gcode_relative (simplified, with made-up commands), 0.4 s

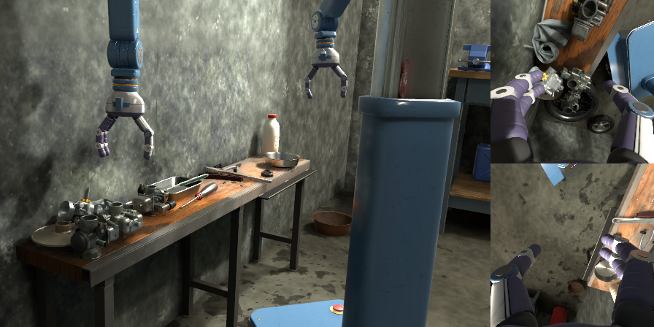R 631 -200 321, -15 -4 -99, 46 88 -10, 92, tips 0 -57 146, 12 51 147, -12 51 147. L 350 471 195, -7 2 -100, -43 -90 1, 92, tips 0 58 146, 12 -52 147, -12 -52 147. Camera -862 554 460, 93 -30 -23, -30 -95 5

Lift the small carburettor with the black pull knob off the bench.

T1 G91 G1 X-44.5 Y22.3 Z0.2 A-8.9 B6.7 C-25.4 S61.9
T1 M100 (thumb) 0.0 10.6 0.1
T1 M100 (index) 0.0 -14.5 0.0
T1 M100 (middle) 0.0 -14.5 0.0
T2 G91 G1 X-14.3 Y-0.1 Z-16.1 A1.6 B1.9 C-23.7 S67.1
T2 M100 (thumb) 0.0 -10.6 -0.1
T2 M100 (index) 0.0 8.5 -0.2
T2 M100 (middle) 0.0 8.5 -0.2
